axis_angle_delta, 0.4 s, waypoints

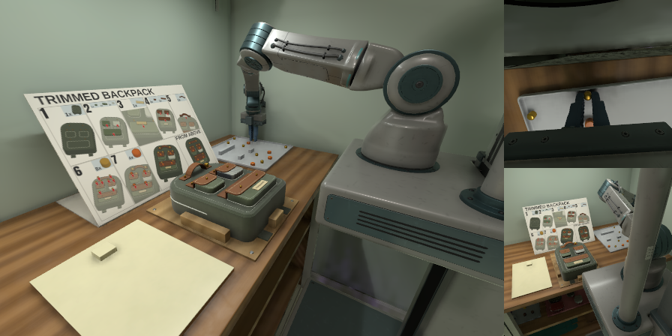R 617 -313 19, 0 -7 -100, -100 -2 0, 11. Base. Camera 94 587 324, 46 -79 -40, -86 -51 3

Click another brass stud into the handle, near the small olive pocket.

position: -0.1 0.6 2.3; gripper: 0.0
